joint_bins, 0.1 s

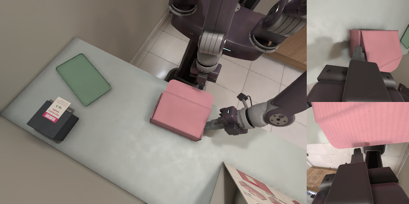R joints -32 20 18 115 33 23 0, 342 46 953, 0 25 -97, 4 -97 -25, 0. L joints 8 38 4 115 72 31 -76, 481 138 932, 25 -47 -85, -9 -88 46, 0. Torso joints 718. Base. Camera 706 -29 1488, -35 -11 -93, -47 88 7

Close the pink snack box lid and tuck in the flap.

130 130 125 124 122 134 130 1 128 128 128 128 128 128 128 1 128 128 128 128
